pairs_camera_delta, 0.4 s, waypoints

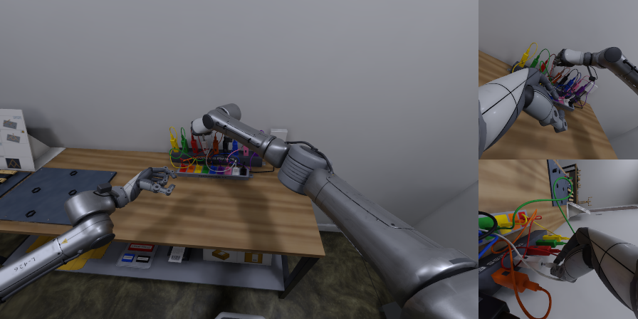R -173 -121 824, -14 6 99, -98 13 -15, 0, tips 17 39 134, 17 60 136, 7 49 68, -11 47 60. L -220 76 595, 93 15 35, 17 66 -73, 15, tips 16 -29 122, 18 -72 123, 7 -47 80, -11 -43 71. Base. Head 4 42. Camera 644, 0 -74 -67

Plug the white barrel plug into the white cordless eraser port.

R: position x=+0 y=+6 z=+5 thumb thumb_x=+2 thumb_y=+23 thumb_z=-8 index index_x=+5 index_y=-25 index_z=-11 middle middle_x=+0 middle_y=-1 middle_z=+1 ring ring_x=+0 ring_y=-1 ring_z=+0 | L: position x=+0 y=+0 z=+0 rotation rx=+0.1 ry=+0.1 rz=+0.6 grip=+1 thumb thumb_x=+0 thumb_y=+0 thumb_z=+0 index index_x=+0 index_y=+0 index_z=+0 middle middle_x=+0 middle_y=+0 middle_z=-1 ring ring_x=+0 ring_y=+0 ring_z=-1 | base forward=+0 left=+0 turn_left=+0.0 | head pan=-0.1 tilt=+0.0
